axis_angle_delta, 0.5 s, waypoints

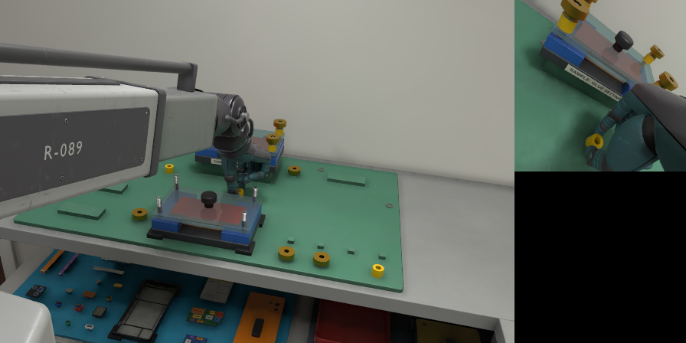R 705 -278 25, 0 0 -100, 88 -47 0, 0, tips 15 35 122, 16 63 122, 6 36 86, -8 31 78, -18 32 70. Base. Camera -166 -246 536, 88 -7 -47, -5 -100 5

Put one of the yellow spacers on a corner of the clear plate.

position: 0.0 0.0 2.1; gripper: 0.0; thumb: 0.1 0.8 -0.3; index: 0.1 -0.8 -0.1; middle: 0.0 -0.4 -0.8; ring: 0.0 -0.2 -0.7; little: 0.2 -0.2 -0.8
